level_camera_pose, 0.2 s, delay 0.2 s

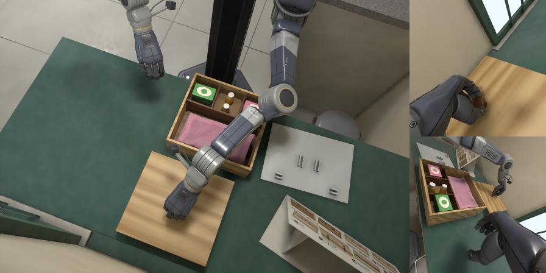R -102 949 614, 1 100 1, 34 0 -94, 49, tips 15 15 125, 21 79 126, 4 79 126, -12 79 122, -28 81 110. L -20 1032 171, 0 100 1, 64 0 77, 21, tips 15 -31 124, 22 -67 126, 3 -67 125, -13 -60 121, -27 -62 109. Base. Camera 1130, 6 93 36, 100 -7 0
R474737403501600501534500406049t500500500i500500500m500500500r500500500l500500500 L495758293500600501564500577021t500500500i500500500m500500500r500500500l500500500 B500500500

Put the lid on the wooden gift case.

R475737403 L495748294500600500564500577007t504466484i499523492m501513495
